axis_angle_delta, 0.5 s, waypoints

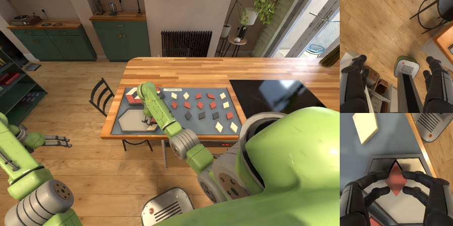R 558 -118 46, 0 0 -100, -57 82 0, 26, tips 19 -21 131, 18 20 131, -18 20 131, -18 -22 132. L 507 382 153, 0 0 -100, 29 -96 0, 126, tips 18 74 147, 18 -74 147, -18 -74 147, -18 74 147. Base. Head -25 53. Camera 101 -30 714, 55 -25 -80, -42 -91 0

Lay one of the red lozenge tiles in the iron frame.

right position: 0.1 0.2 -1.0; rotation: 0.68 -0.20 0.70 0.7; gripper: 1.1; thumb: 0.0 0.5 -0.2; index: 0.0 -0.9 -0.4; middle: 0.0 -0.9 -0.4; ring: 0.0 1.1 -0.5
left position: 0.1 0.0 0.0; rotation: 0.99 0.10 -0.03 0.3
base: 0.0 0.0 0.0
